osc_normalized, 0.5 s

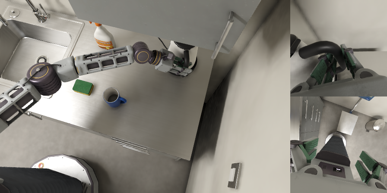R 353 24 1393, 0 0 -100, 0 -100 0, 112. L 684 857 1081, 84 17 -51, 24 -97 9, 25. Camera 689 383 2035, -14 29 -95, 95 29 -5

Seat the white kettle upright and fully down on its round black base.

[-0.001, -0.003, 0.000, 0.000, 0.000, -0.001, -1.00, -0.003, 0.000, -0.008, 0.040, 0.015, 0.000, 1.00]
